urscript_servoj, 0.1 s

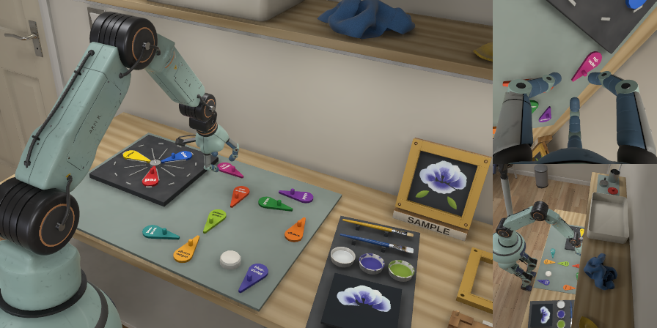R joints -1 37 97 0 13 -2, 622 17 98, 44 1 -90, 90 5 44, 48, tips 0 -32 146, 28 16 146, -28 16 146. Torso joints 282. Base. Camera -472 -698 912, 73 42 -54, 50 -86 1
servoj([-0.0247, 0.6453, 1.6847, 0.0042, 0.2285, -0.0364])
rq_move(169)
set_thumb([0.000, -0.032, 0.146])
set_index([0.028, 0.016, 0.146])
set_middle([-0.028, 0.016, 0.146])
set_torso([0.282])
set_base([0.000, 0.000, 0.0000])

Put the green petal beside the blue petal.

servoj([0.0633, 0.6495, 1.6799, 0.0169, 0.2434, 0.0028])
rq_move(168)
